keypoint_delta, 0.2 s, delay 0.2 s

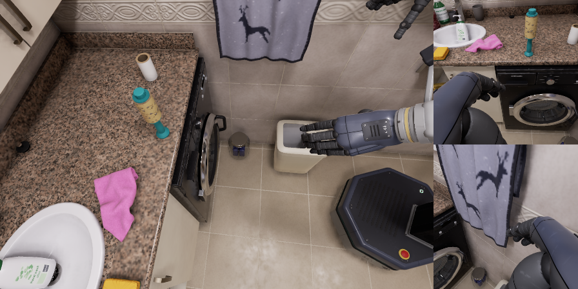R 369 399 521, -52 85 -12, -23 0 97, 96, tips 15 -12 123, 21 106 124, 4 106 125, -13 107 122, -28 104 102. L 213 469 273, -12 85 52, 97 0 23, 96, tips 15 12 123, 21 -106 124, 4 -106 125, -13 -107 122, -28 -104 102. Base. Camera 1595, -8 89 45, 100 9 0

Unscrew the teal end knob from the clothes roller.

R501500501t500500500 L501500501 B527514506
